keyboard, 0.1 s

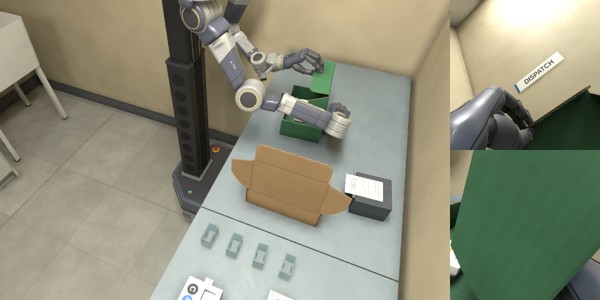R 412 856 925, 4 92 40, 44 -37 82, 88, tips 15 -5 125, 21 99 126, 4 98 126, -13 99 121, -27 99 105. L 349 676 998, 86 35 -37, -32 94 15, 0, tips 16 -38 124, 21 -53 125, 4 -54 125, -13 -52 121, -27 -56 109. Base. Camera 1783, 0 74 67, 100 0 0

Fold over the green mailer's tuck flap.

L> d5 r10 s2 i1 j3 thumb -1 8 3 index 0 -5 2 middle 0 -3 1 ring -1 -3 1
